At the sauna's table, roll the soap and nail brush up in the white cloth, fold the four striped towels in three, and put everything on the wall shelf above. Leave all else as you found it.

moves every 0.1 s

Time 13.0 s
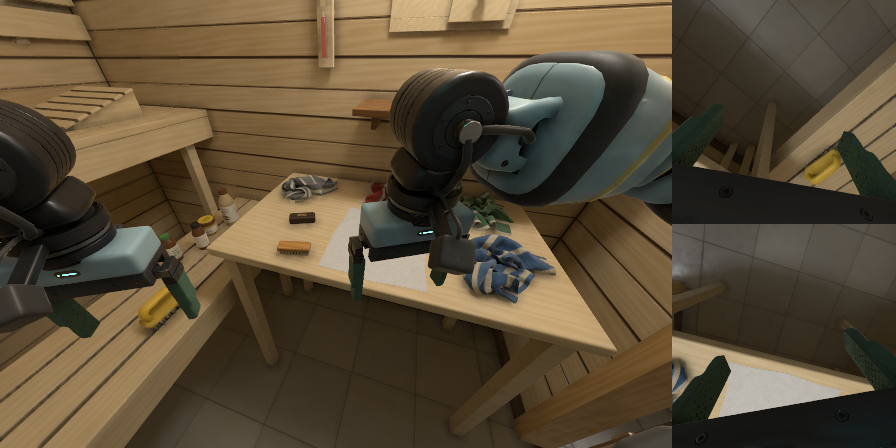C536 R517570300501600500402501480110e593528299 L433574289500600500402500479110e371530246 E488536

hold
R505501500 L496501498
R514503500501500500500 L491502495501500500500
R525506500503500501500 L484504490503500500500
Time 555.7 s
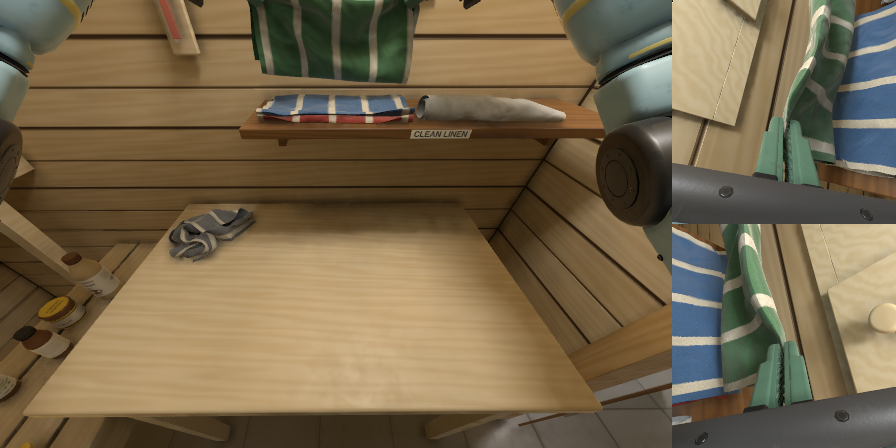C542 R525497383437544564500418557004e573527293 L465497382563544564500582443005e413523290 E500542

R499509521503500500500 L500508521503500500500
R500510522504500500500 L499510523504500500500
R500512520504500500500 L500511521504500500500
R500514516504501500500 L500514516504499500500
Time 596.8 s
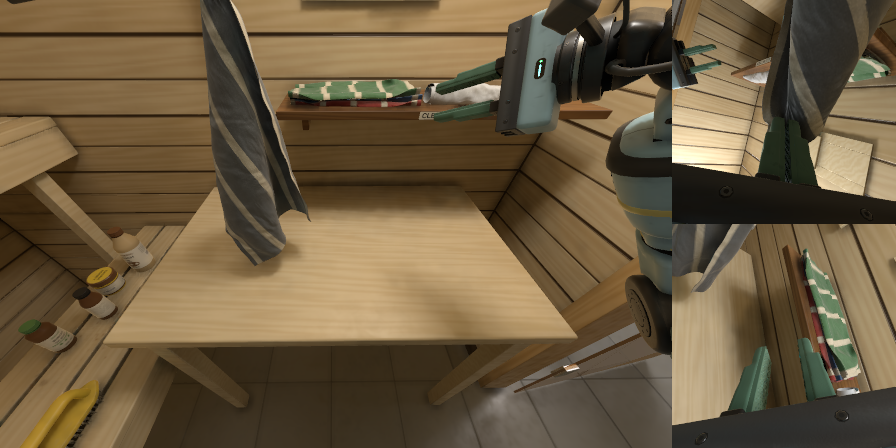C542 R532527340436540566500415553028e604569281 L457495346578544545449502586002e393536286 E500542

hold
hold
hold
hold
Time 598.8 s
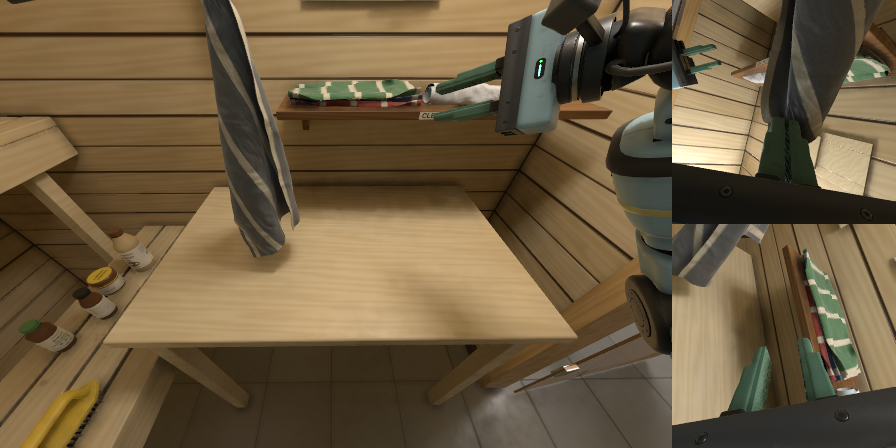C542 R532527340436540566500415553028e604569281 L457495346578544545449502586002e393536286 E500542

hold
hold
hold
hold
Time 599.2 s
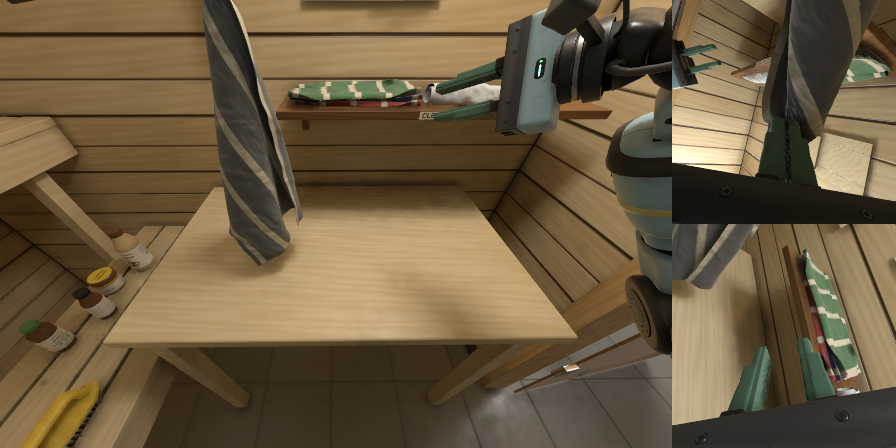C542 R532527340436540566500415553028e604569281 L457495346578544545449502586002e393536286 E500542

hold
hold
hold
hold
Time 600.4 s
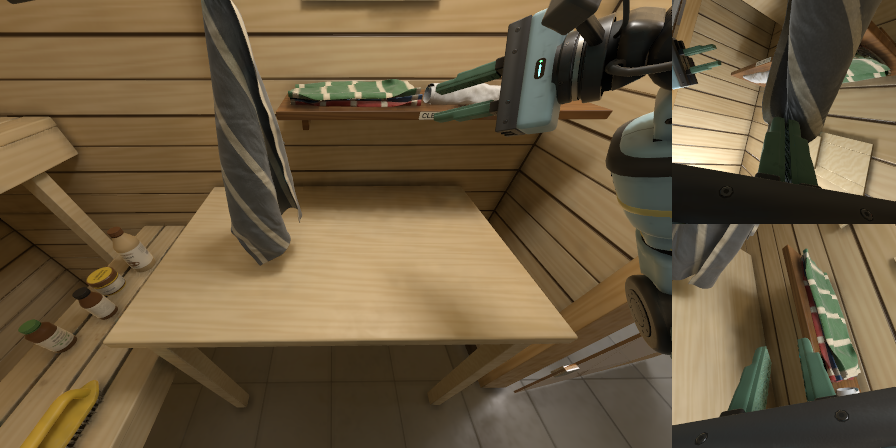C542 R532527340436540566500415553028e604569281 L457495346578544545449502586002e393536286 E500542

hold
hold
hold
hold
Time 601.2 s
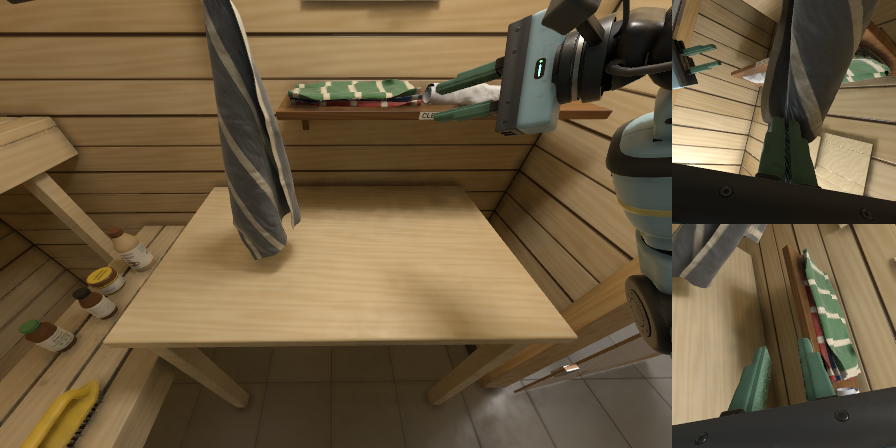C542 R532527340436540566500415553028e604569281 L457495346578544545449503586002e393536286 E500542

L499499500494497497500
L500499500490495495500e497497497
L499500500487493493500
L498499500486492492500
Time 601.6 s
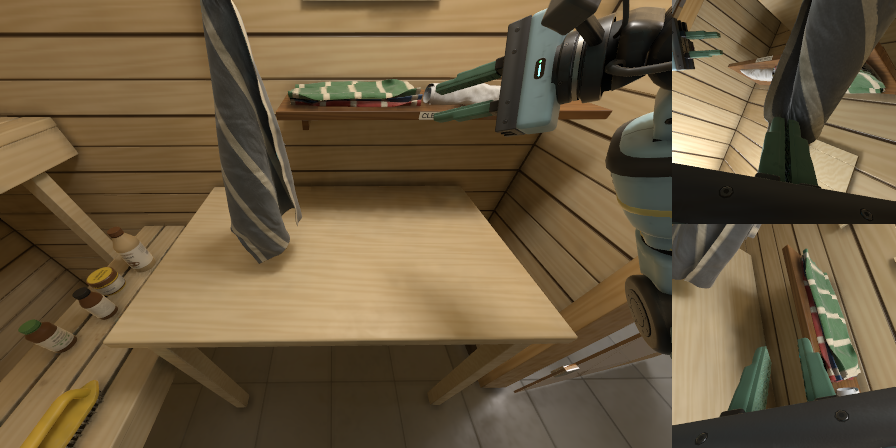C542 R532527340436540566500415553028e604569281 L457495346578545544443520580002e392534285 E500542

L499500500485492492500
L499500500485493492500
L500499500486493492500
L500499499486493493500
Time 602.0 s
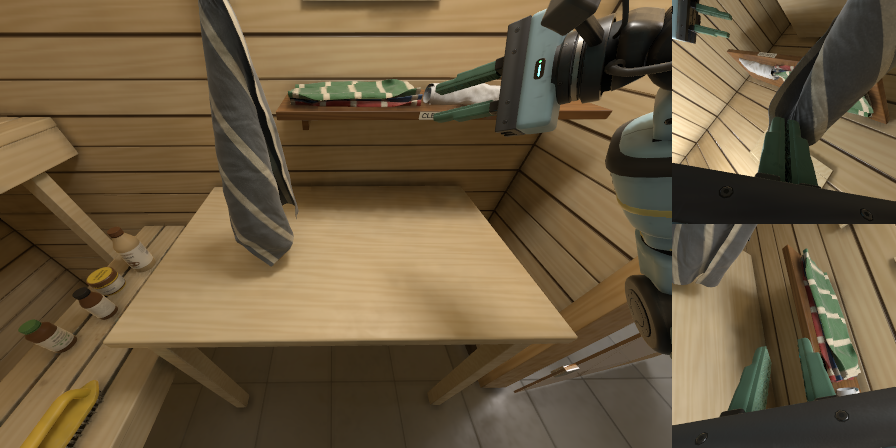C542 R532527340436540566500415553028e604569281 L457495346578545543439544566002e393534285 E500542

L499500499486492493500
L499500500485492493500
L499500500485493493500
L500500500485493493500
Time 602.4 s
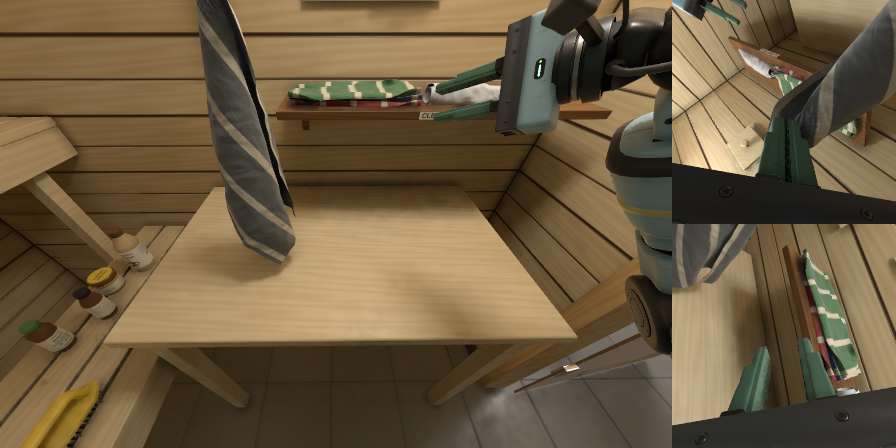C542 R532527340436540566500415553028e604569281 L456495346578546541438563547002e393533285 E500542

L500501500485493493500
L500501500485493494500
L500501500485493494500
L501502500485493494500
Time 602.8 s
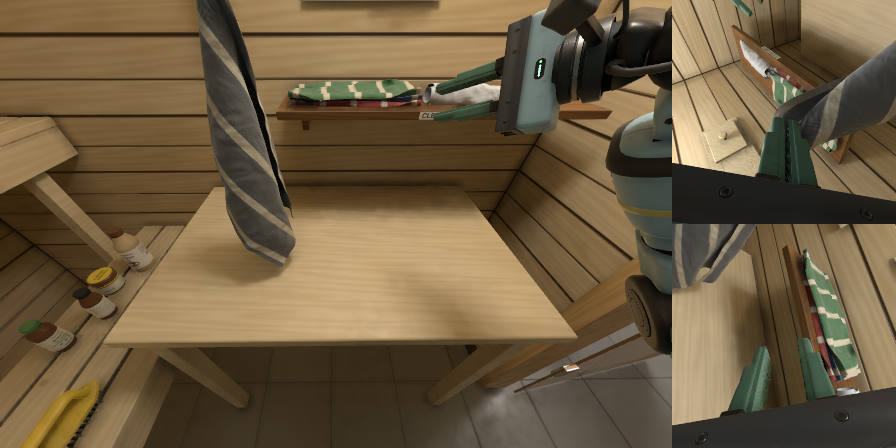C542 R532527340436540566500415553028e604569281 L456495346578548539441577524002e393532285 E500542

L500502500485493494500
L500502500485493494500
L500501500485493494500
L500502500485492494500
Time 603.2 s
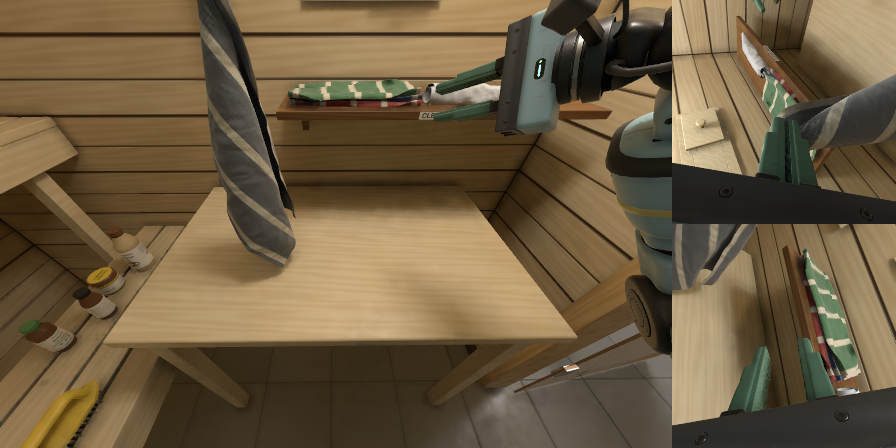C542 R532527340436540566500415553028e604569281 L457496346579549537446584503002e394532286 E500542

L500502500485492493500
L500502500485493493500
L500502500485493494500
L500502500485493494500
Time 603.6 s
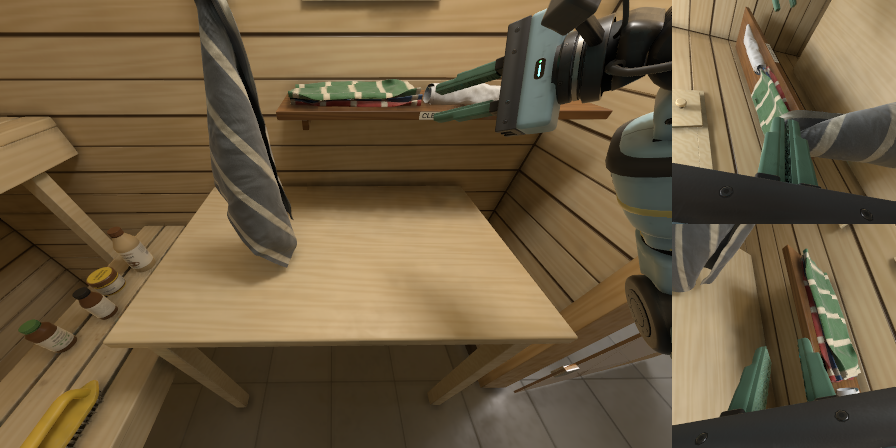C542 R532527340436540566500415553028e604569281 L457497346580550534457586474002e394532286 E500542

L500502500485493494500e497496498
L500502500485493495500
L500501499484492496500
L501502499484492496500
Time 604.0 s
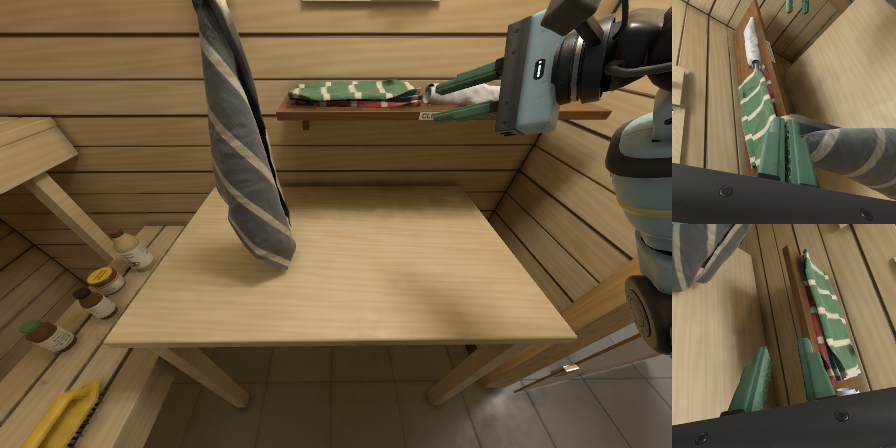C542 R532527341436540566500415553028e604569281 L457498346580552531467580450002e394531285 E500542

L501503499485492496500
L500503500485492496500
L500502499484492496500
L501503499484493496500
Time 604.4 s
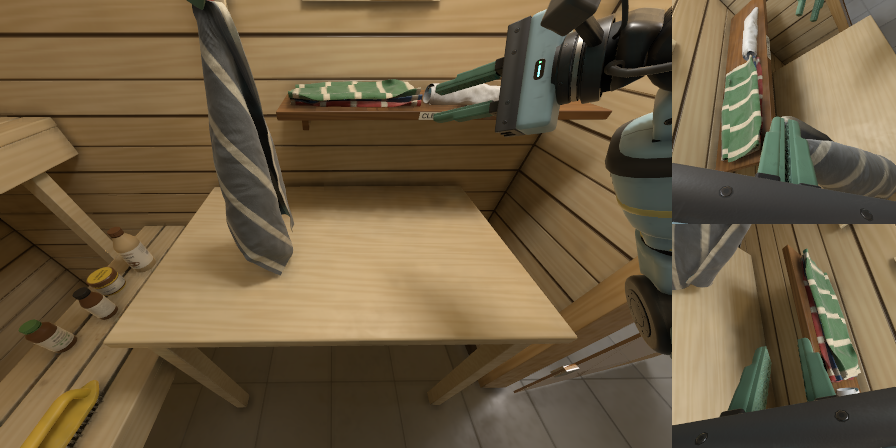C542 R532527341436540566500415553028e604569281 L457499345579554528479568429002e395530285 E500542

L501503499485493496500
L501504499485492496500
L501504499484492496500
L501504499484492496500
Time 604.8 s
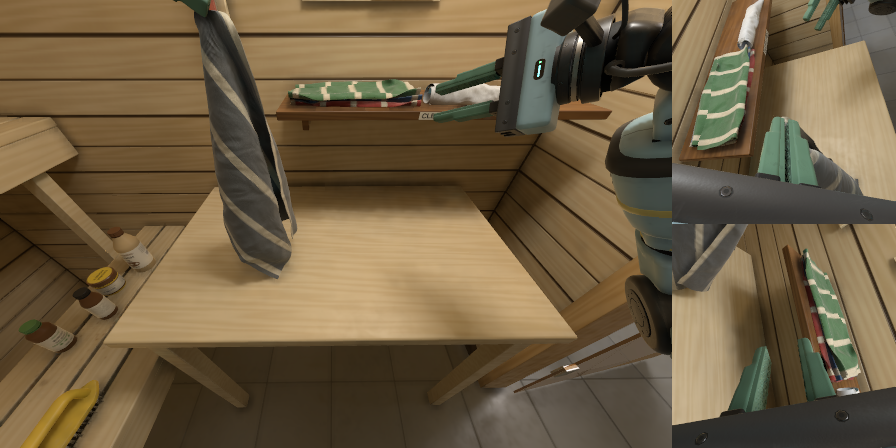C542 R532527341436540566500415553028e604569281 L457501345580555525492550414002e395530286 E500542

L502505499485492496500
L502507498485492497500
L503510497484492498500
L505515493484492498500
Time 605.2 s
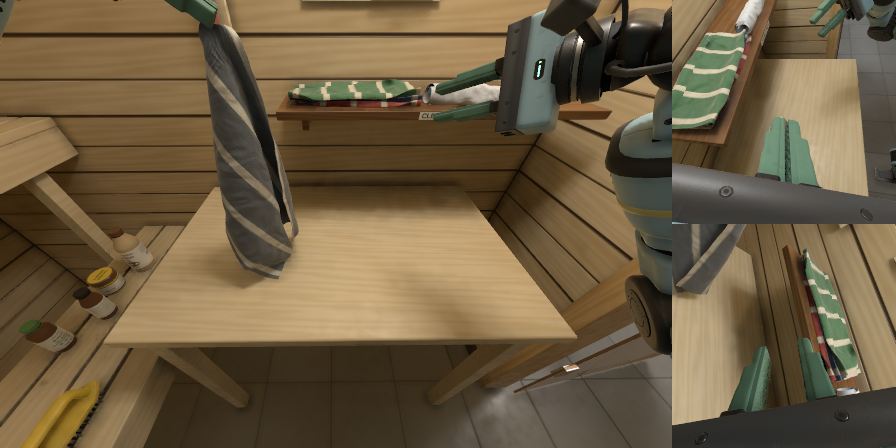C542 R532527341436540566500415553028e604569281 L459505344579557521505528404002e395531286 E500542

L507522490484491499500
L509528487485491499500
L511530485485491499500
L510526486487493500500
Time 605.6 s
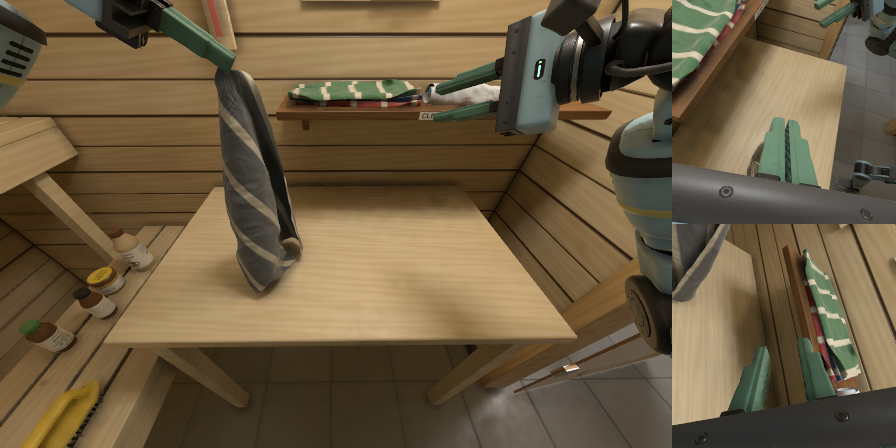C542 R532527341436540566500415553028e604569281 L463516338577561518518506402002e391538285 E500542

L507519490491495500500
L504510495
hold
hold
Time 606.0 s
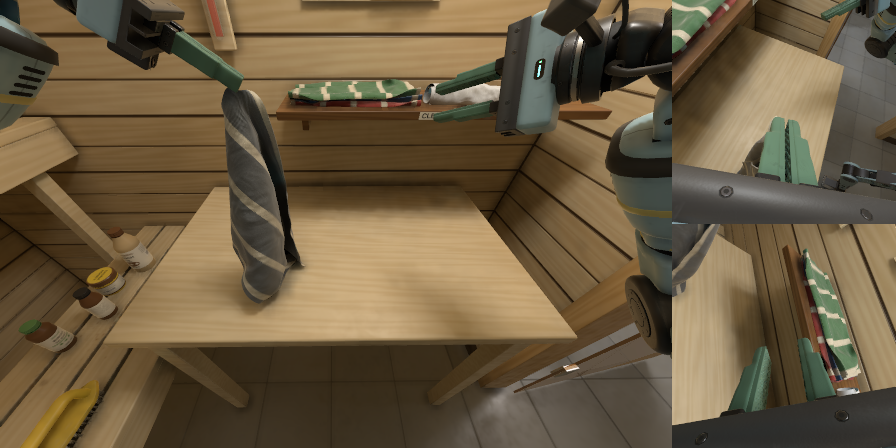C542 R532527341436540566500415553028e604569281 L464520336577562517522501402002e389542284 E500542

L500500500499500500500
hold
hold
hold
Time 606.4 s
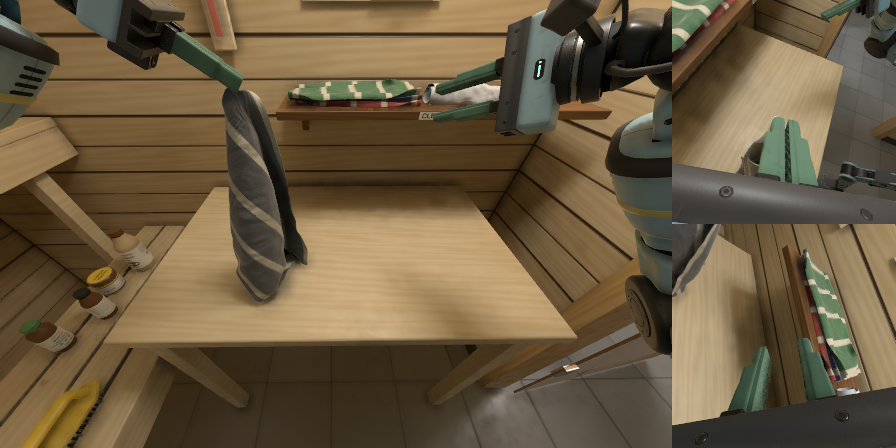C542 R532527341436540566500415553028e604569281 L464520336577562517522500402002e389542284 E500542

hold
hold
hold
hold
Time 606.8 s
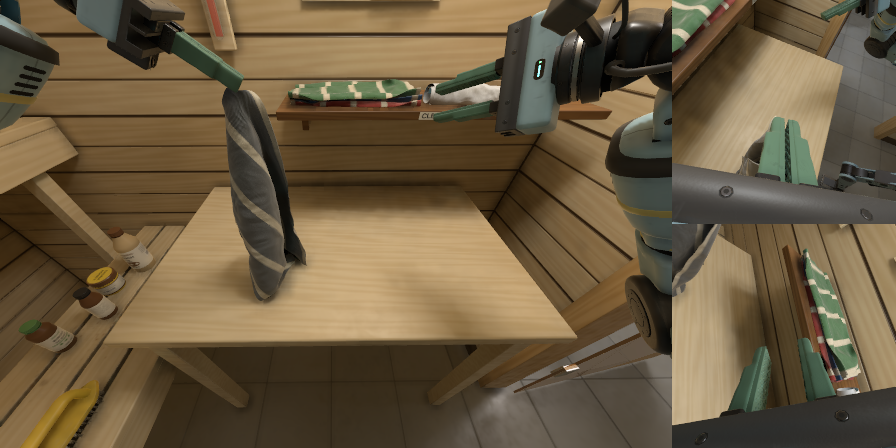C542 R532527341436540566500415553028e604569281 L464520336577562517522500402002e389542284 E500542

hold
hold
hold
hold
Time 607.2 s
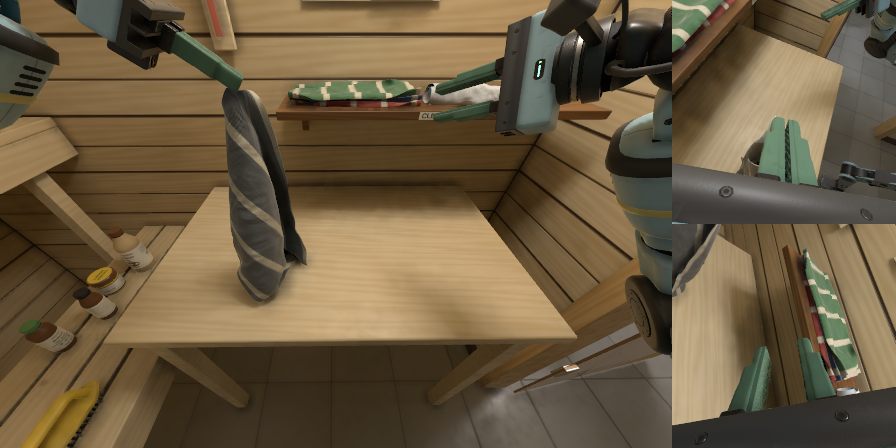C542 R532527341436540566500415553028e604569281 L464520336577562517522500402002e389542284 E500542

hold
hold
hold
hold
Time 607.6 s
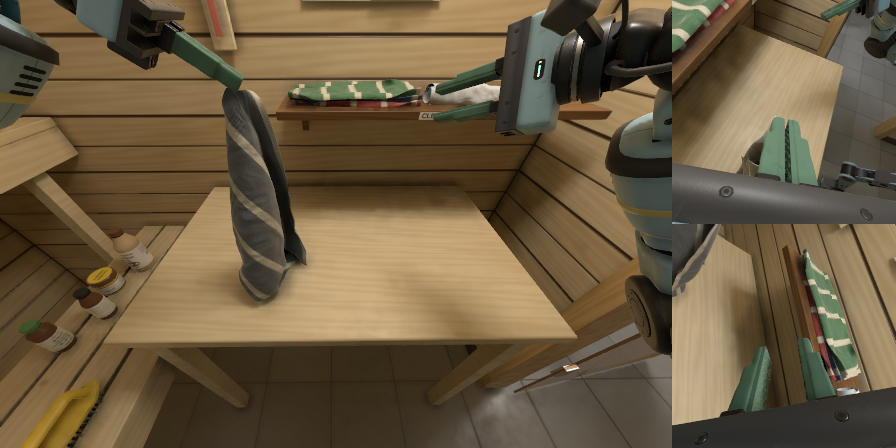C542 R532527341436540566500415553028e604569281 L464520336577562517522500402002e389542284 E500542

hold
hold
hold
hold
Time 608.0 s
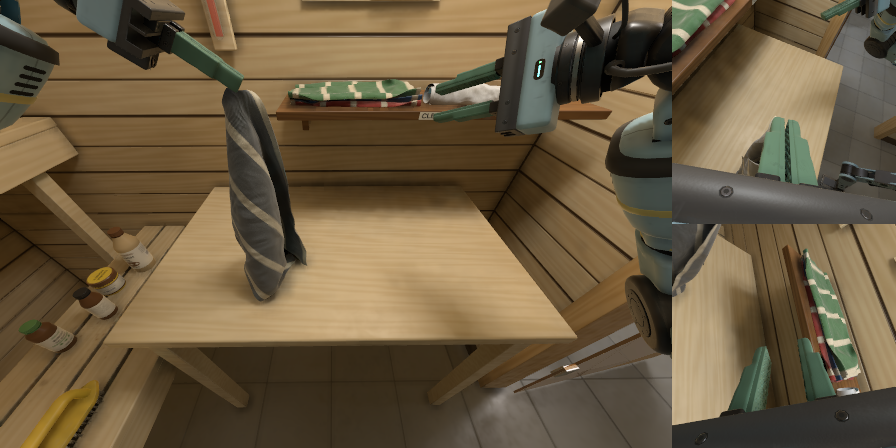C542 R532527341436540566500415553028e604569281 L464520336577562517522500402002e389542284 E500542

hold
hold
hold
hold
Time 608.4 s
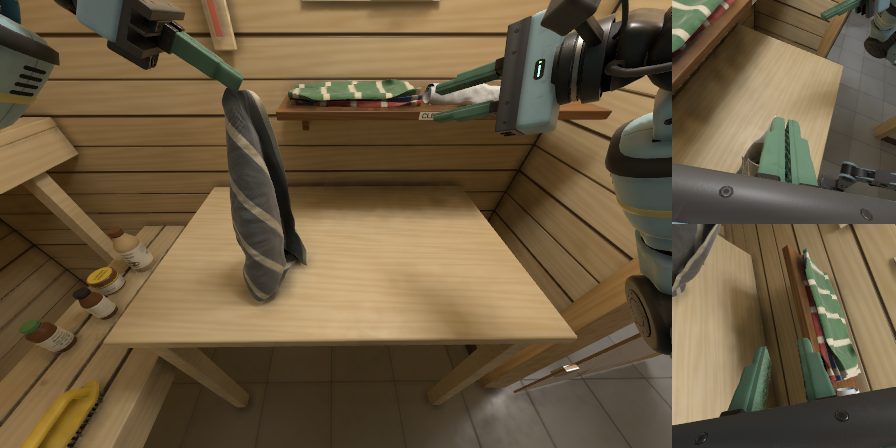C542 R532527341436540566500415553028e604569281 L464520336577562517522500402002e389542284 E500542

hold
hold
hold
hold
hold
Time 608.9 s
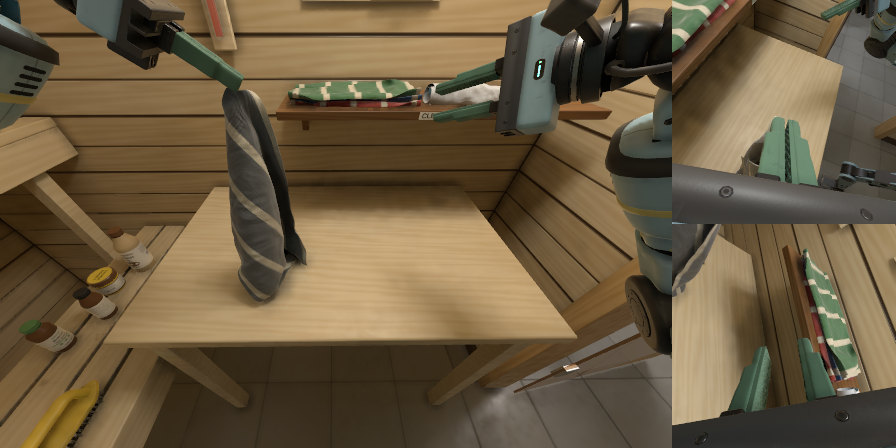C542 R532527341436540566500415553028e604569281 L464520336577562517522500402002e389542284 E500542

hold
R500505496498500503500 L500498499
R499511491497501506504 L500496499
R498519486495501509500 L501493498500500499500
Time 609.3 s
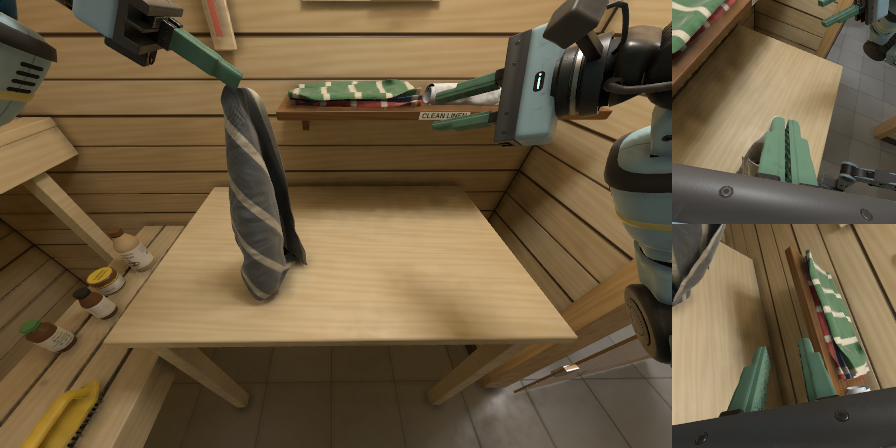C542 R532531338434539565506417555032e605572279 L464519336577562517522500402002e390541284 E500542

R498523482493501511505 L502492498
R496526481492501513500 L502492498
R495527482492502513503 L501492498500500499500
R495528483492502513500 L501492498e499492499
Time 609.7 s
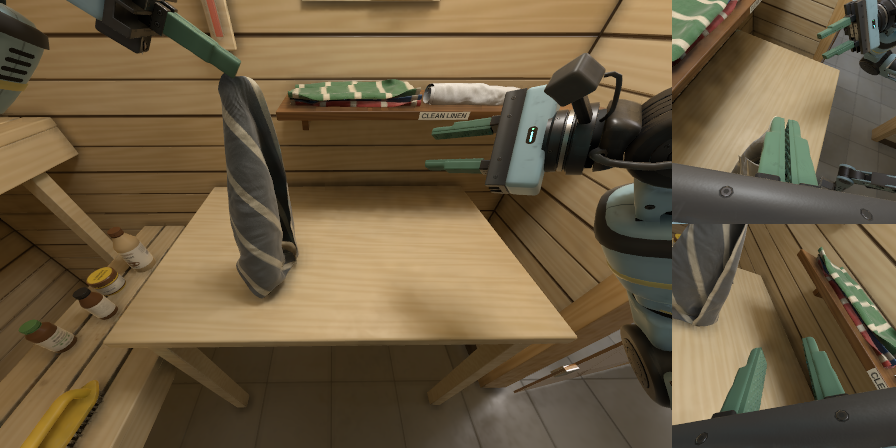C542 R530542330429533562522427564037e607584271 L465516335578561517521500402002e390539285 E500542

R495527483493502513500 L501492498e500492500
R494528484493501513500 L502491497
R494528485492501512505 L502491497500501499500
R493530485492501512500 L502492498
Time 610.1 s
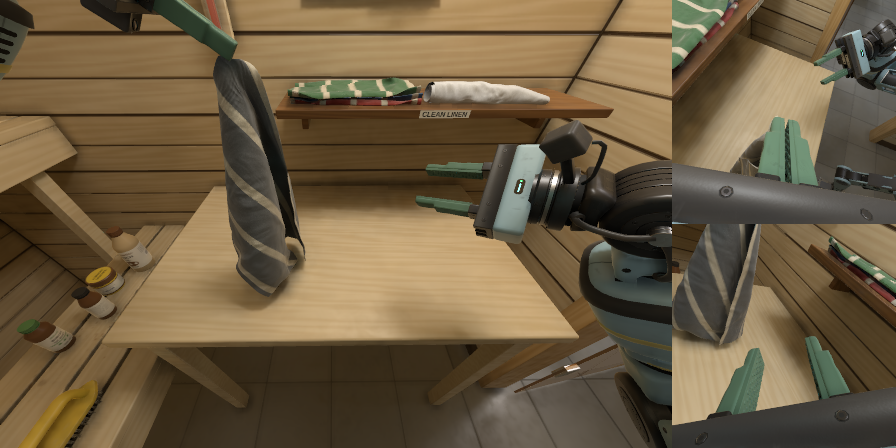C542 R528553323425526560536440571042e607598261 L466511333578560516521499402002e391536284 E500542

R491531485492502513500 L502493498500500499500
R490531485492502513500 L502493497500500499500
R488531485493501513504e483532463 L502492496
R487532486493501513500 L502492497500501499500
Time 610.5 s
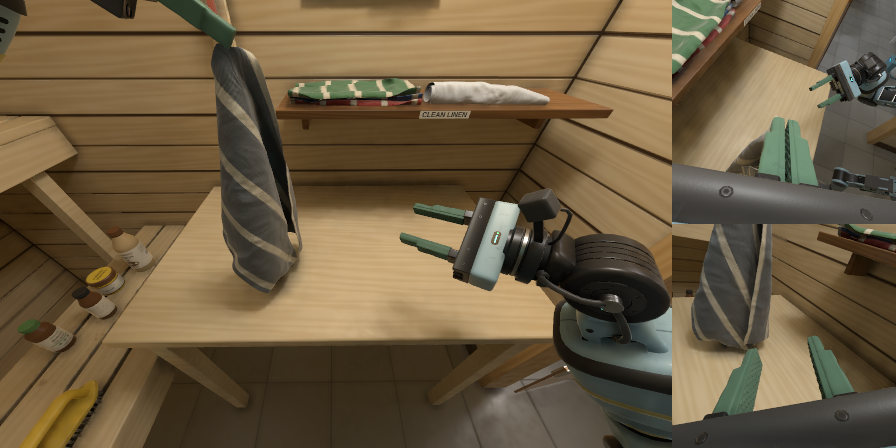C542 R523567316421517559548457576046e602612246 L467508332579559516520499402002e392535285 E500542

R486533487492502512500 L502492497
R485533489492502512500 L502493497500500499500
R484532491492501513505 L503492496501500499500
R484532494492501513500 L503493496501501499500
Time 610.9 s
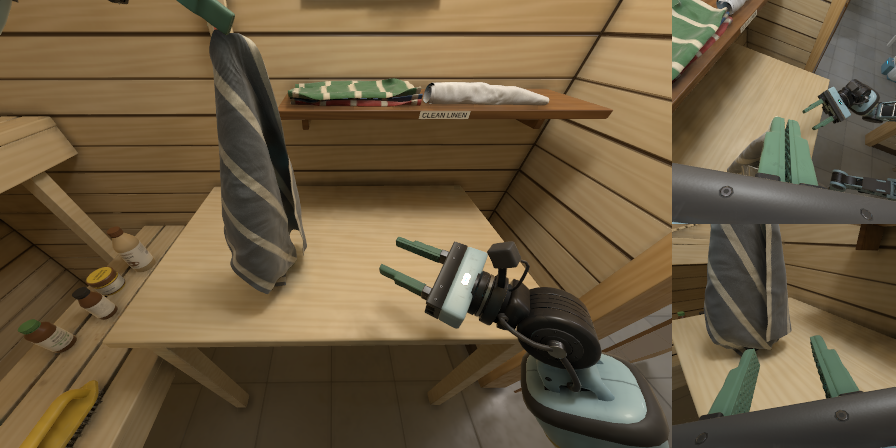C542 R517581312420509560556477579051e593623229 L468505331580558516520500402002e392533285 E500542

R483531496493502512503 L503493496500501499500
R480530499493502512500 L504493495500501498500
R478529499493501511500 L504493495
R482523500494501509500 L503494496500501499500
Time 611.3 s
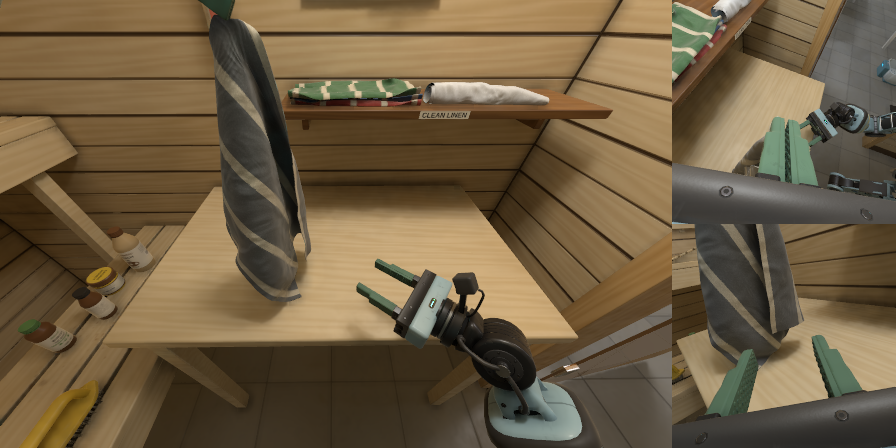C542 R508593311421502561561495579054e583628217 L469502329581556515518500402002e393532285 E500542

R487516500496501506500 L503496497
R493509500498500503500 L502498498
hold
hold
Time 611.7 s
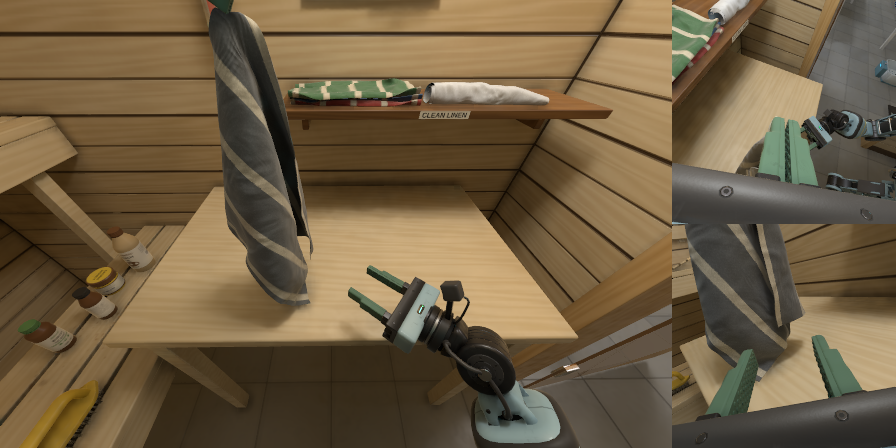C542 R506596311421500561561500579054e579629214 L470501328582556514518499402002e394531285 E500542

R500500500
hold
hold
hold
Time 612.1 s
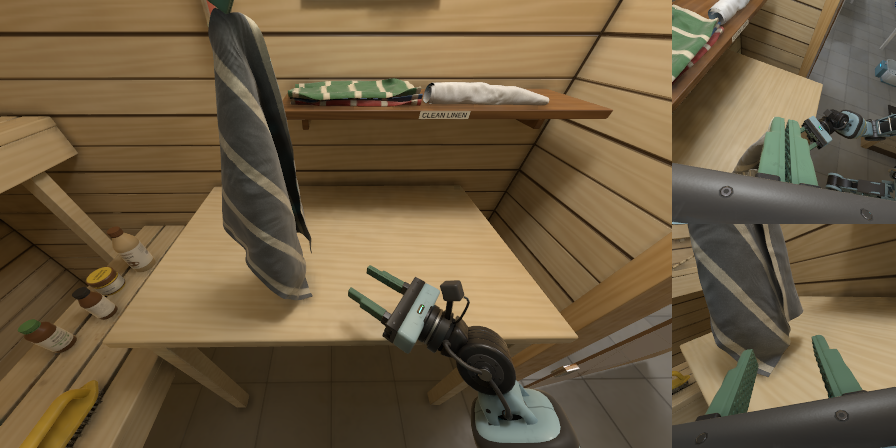C542 R506596311421500561561500579054e579629214 L470501328582556514518499402002e394531285 E500542

hold
hold
hold
hold
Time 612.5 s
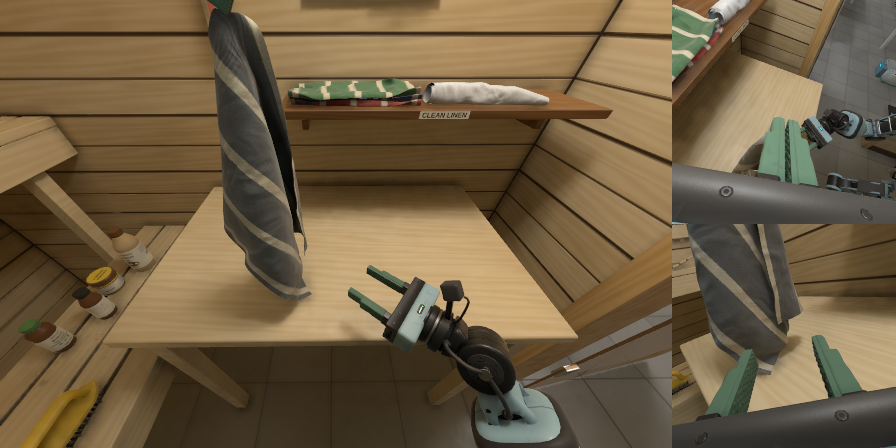C542 R506596311421500561561500579054e579629214 L470501328582556514518499402002e394531285 E500542

hold
hold
hold
hold
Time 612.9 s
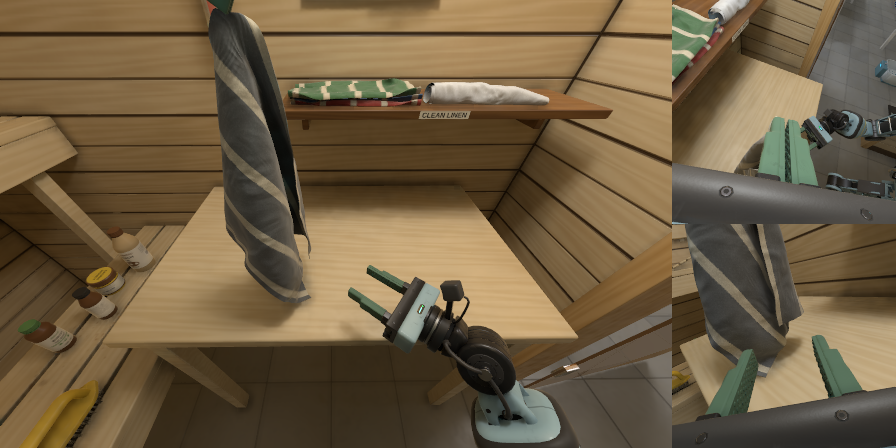C542 R506596311421500561561500579054e579629214 L470501328582556515518499402002e394531285 E500542

hold
hold
hold
hold
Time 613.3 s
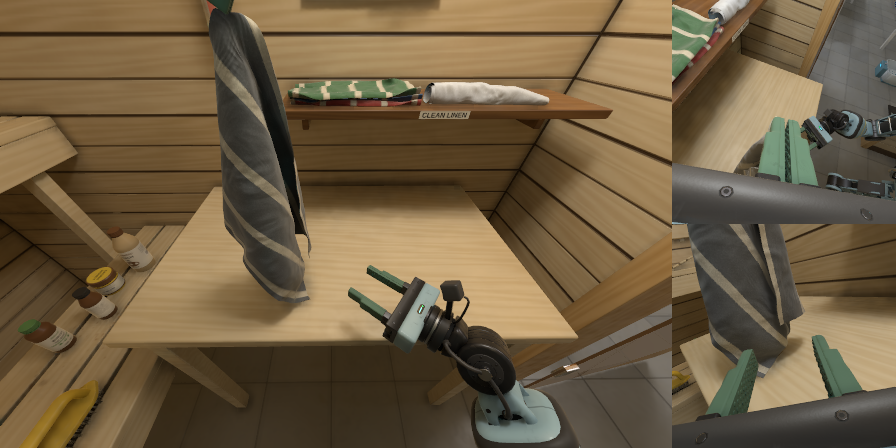C542 R506596311421500561561500579054e579629214 L470501328582556515518499402002e394531285 E500542

hold
hold
hold
hold
R495500503500502501500
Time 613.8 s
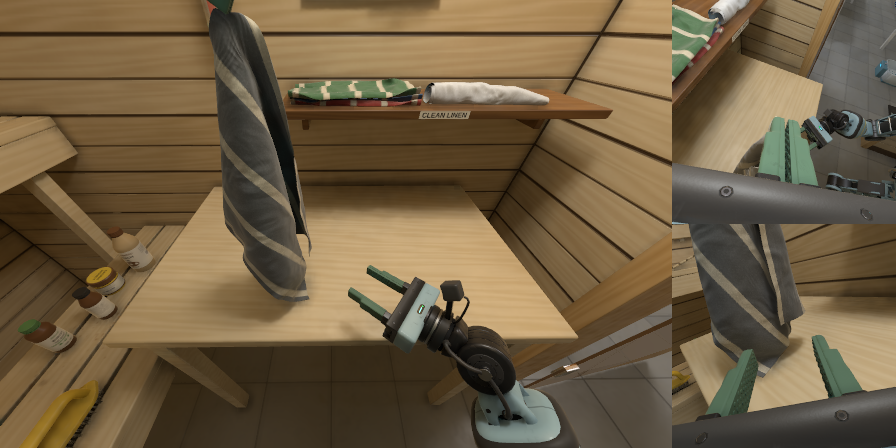C542 R506596311421500561561500579054e579629214 L470501328582556515518499402002e394531285 E500542

R490500507501504501495
R484501510501506501500
R481501513501507501496
R479501514501508501500
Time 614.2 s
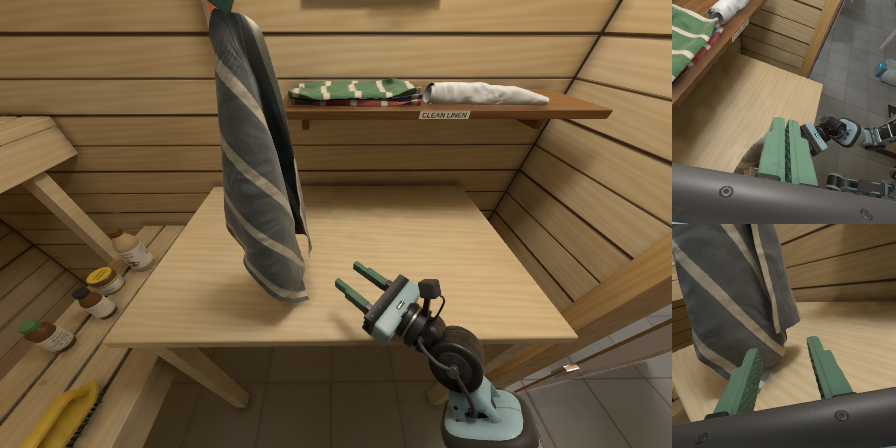C542 R498596316427498568568500573044e568631214 L470501328582556515518499402002e394531285 E500542

R479500514501508501496
R479501514501508501500
R479501513501508501500
R483501511500507501500
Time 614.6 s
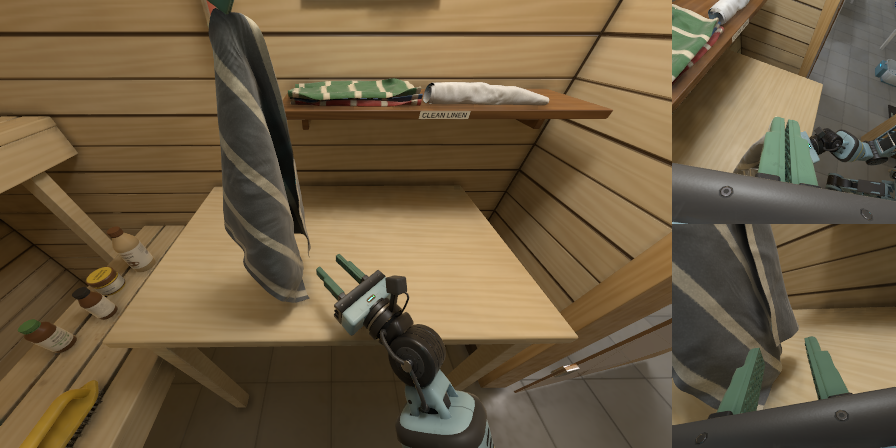C542 R489596322436495576576500564040e550631214 L470501328582556515518499402002e394531285 E500542

R488500508500505501500e481497500
R494500504
R498500501500501500497
R500499500500500500500
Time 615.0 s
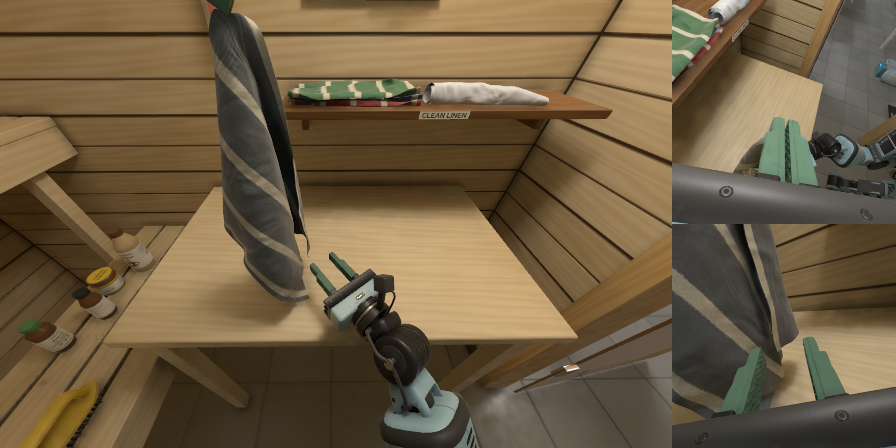C542 R487596323438495579579500562037e545631214 L470501328582556514518499402002e394531285 E500542

hold
hold
hold
hold
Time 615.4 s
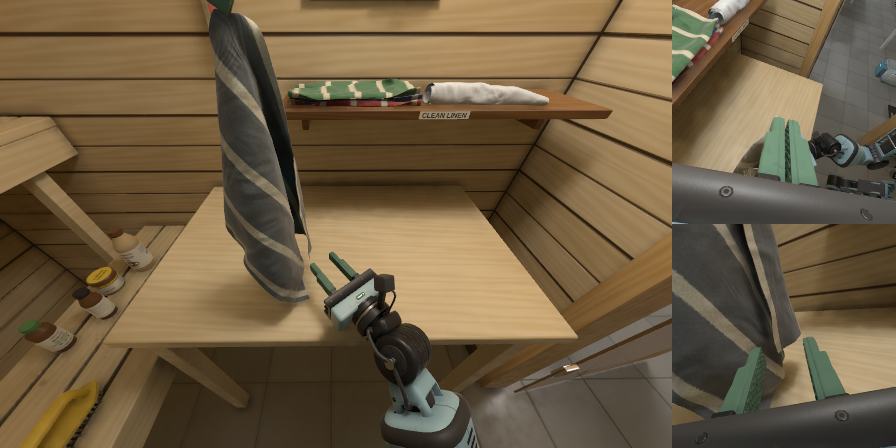C542 R487596323438495578578500562037e545631214 L470501328582556514518499402002e394531285 E500542

hold
hold
R498500503
R495500506
R491499510e497499512
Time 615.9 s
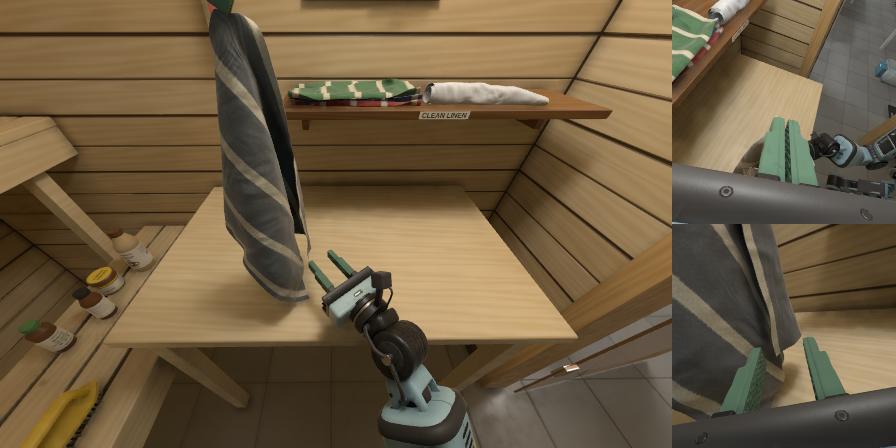C542 R486596325438495578578500562037e544630215 L470501328582556515518499402002e394531285 E500542

R489500513e496499516
R488499515e494498516
R488499514e495498516
R490499511
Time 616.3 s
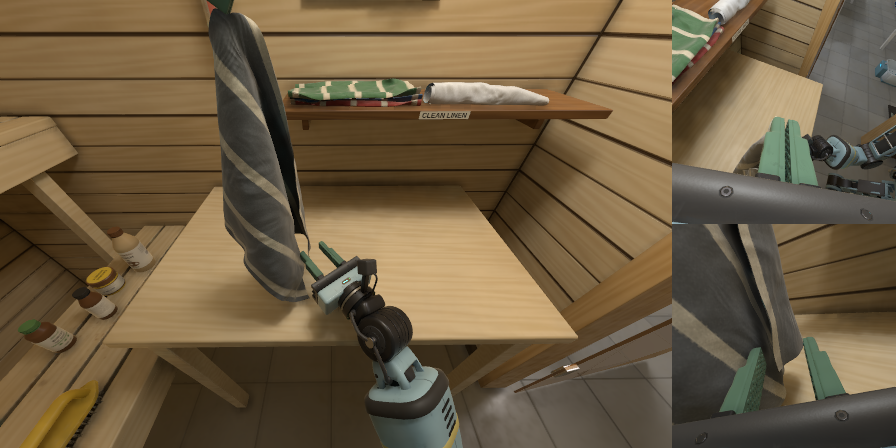C542 R481595330438495578578500562037e542630222 L470501328582556515518499402002e394531285 E500542

R494500508
R497499504
hold
hold
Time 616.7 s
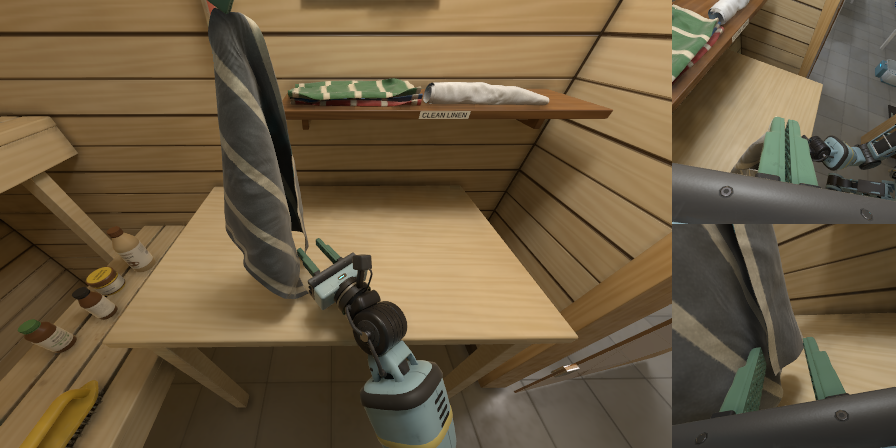C542 R479595333438495578578500562037e541629224 L470501328582556515518499402002e394531285 E500542

R500500500
hold
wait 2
R500500500500500500463
hold
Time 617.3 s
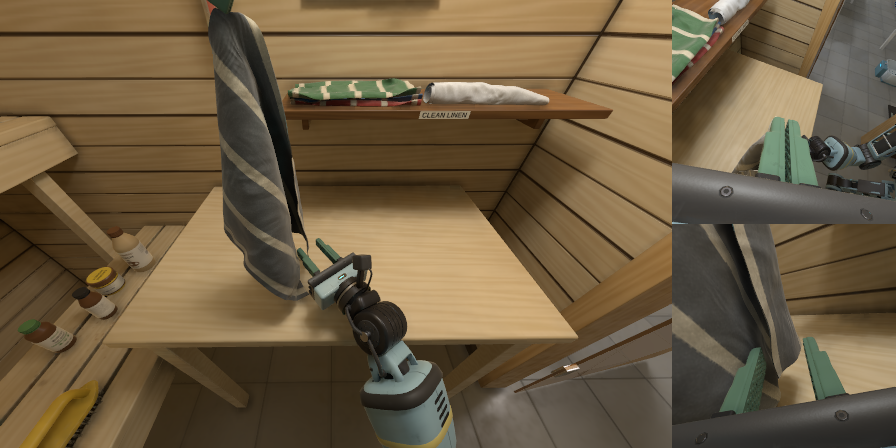C542 R479595333438495578578500562037e541629224 L470501328582556514518499402002e394531285 E500542

hold
hold
hold
hold
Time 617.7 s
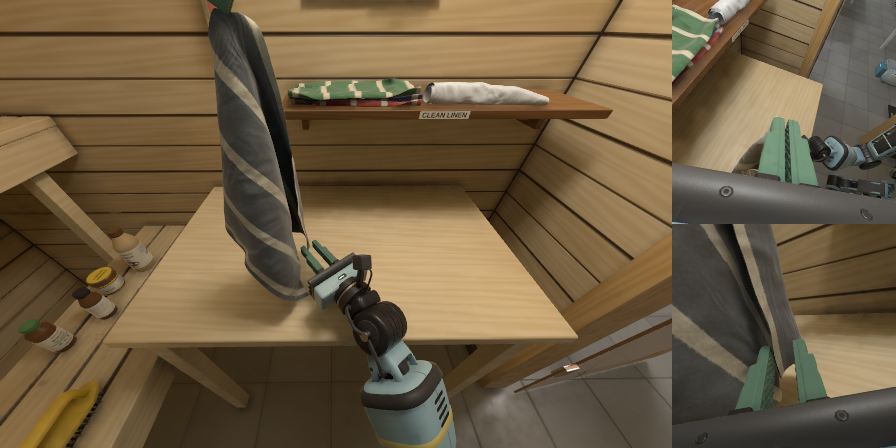C542 R479595333438495578578500562012e541629224 L470501328582556514518499402002e394531285 E500542

hold
hold
hold
hold
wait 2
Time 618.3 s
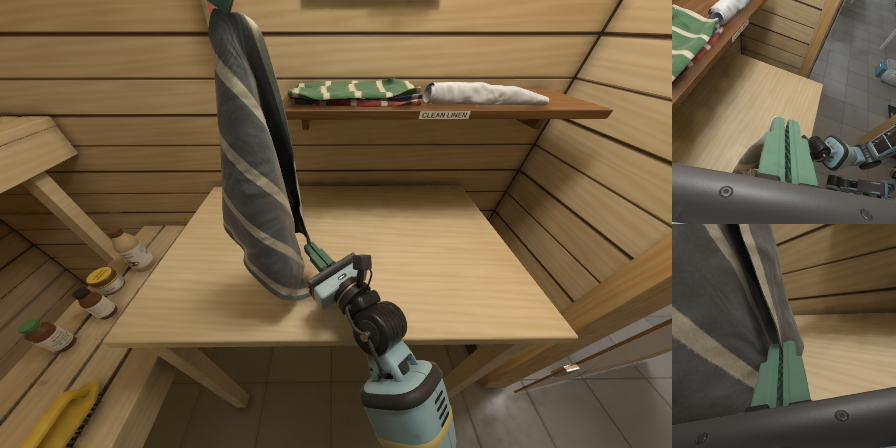C542 R479595333438495578578500562002e541629224 L470501328582556515518499402002e394531285 E500542

B496500500
B485499502
B472497503
B465496504
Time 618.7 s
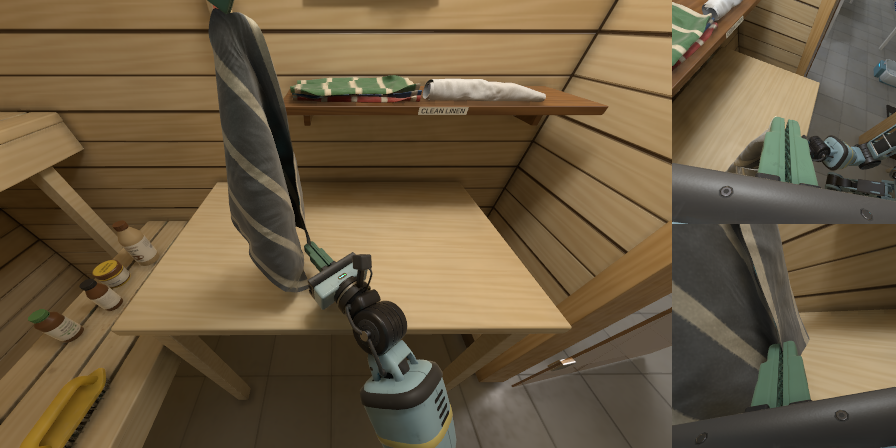C542 R479595333438495578578500562002e541629226 L470501328582556514518499402002e394531287 E500542

B469497503
L500500501 B484499501
hold
hold
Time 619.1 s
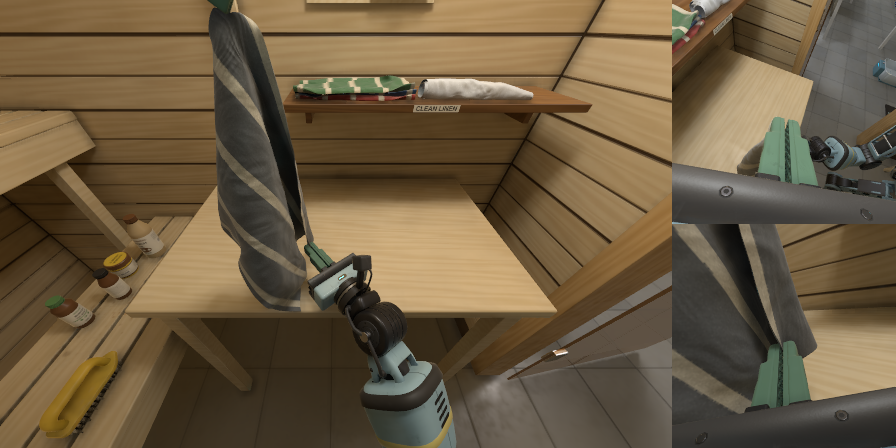C542 R479595332438495578578500562002e541629224 L470501328582556515518499402002e394531285 E500542

hold
hold
hold
hold
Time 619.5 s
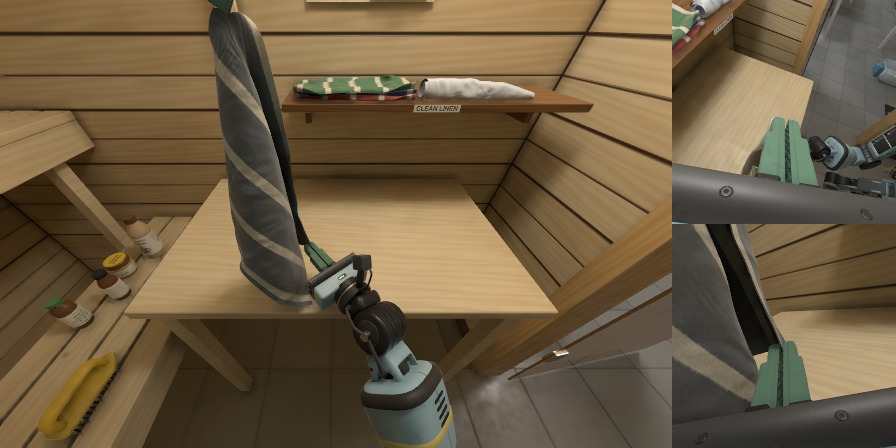C542 R479595333438495578578500562002e541629225 L470501328582556515518499402002e394531285 E500542

hold
hold
hold
R500496494498498500500e503501499 L500500505
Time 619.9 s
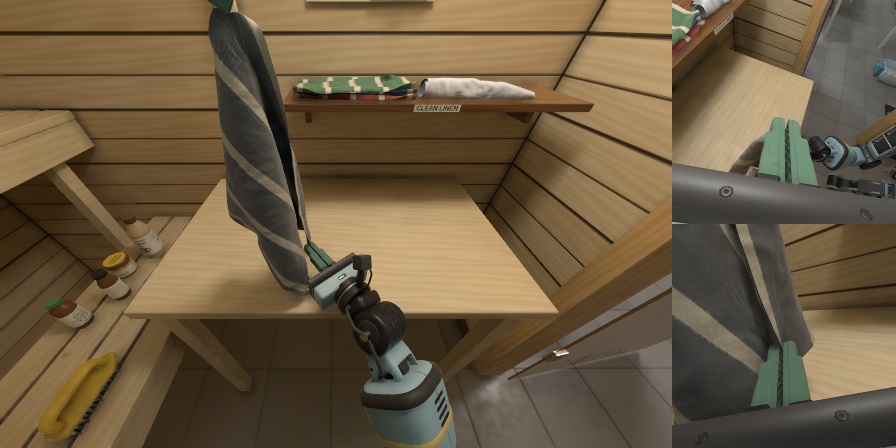C542 R479595332438495578578500562002e541629224 L470501328582556515518499402002e394531285 E500542

R500492487496497500500e502501497 L499500511500499500500
R499488479493495500500e502501496 L499501517500498500500
R498484474491493500500e501500498 L498501520500497500500
R498482473490492499500e502500503 L498501522500497500500
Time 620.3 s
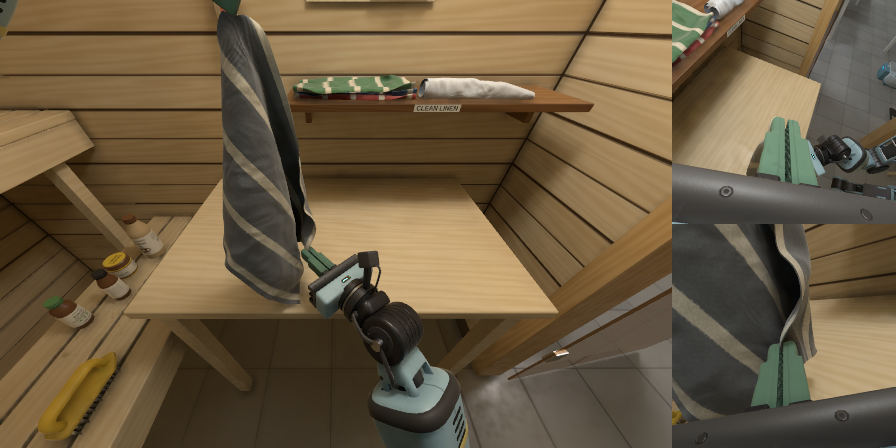C542 R479589323432503573573507568002e542629223 L469502336581556517521499402002e396530286 E500542

R498482474490492499500e508500510 L497501522501497500500
R499482475490492500500e506500513 L498502522501497500500
R499481477490492500500e499498514 L497502522
R498480479490492500500e494496517 L497503521500497500500
